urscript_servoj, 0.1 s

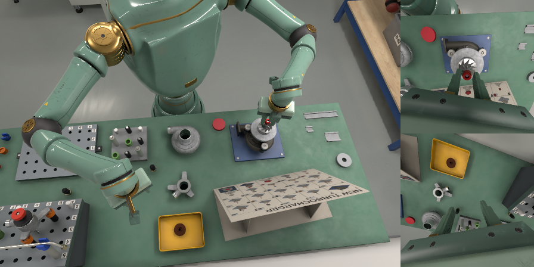R joints 78 66 -58 99 136 -136 81, 460 -403 256, 0 0 -100, 0 -100 0, 58. L joints 78 26 -69 96 123 -132 -112, 481 114 189, -1 0 -100, 70 71 0, 26. Torso joints 357. Base. Camera 683 -344 1014, -33 25 -91, 58 81 1
servoj([1.3599, 1.1484, -1.0054, 1.7252, 2.3675, -2.3689, 1.4160]) # right
rq_move(121) # right
servoj([1.3533, 0.4613, -1.1964, 1.6834, 2.1474, -2.3003, -1.9477]) # left
rq_move(194) # left
set_torso([0.357])
set_base([0.000, 0.000, 0.0000])

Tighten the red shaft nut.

servoj([1.4229, 0.4808, -1.2928, 1.6836, 2.1318, -2.1860, -1.5153]) # left
set_base([0.000, 0.000, 0.0001])
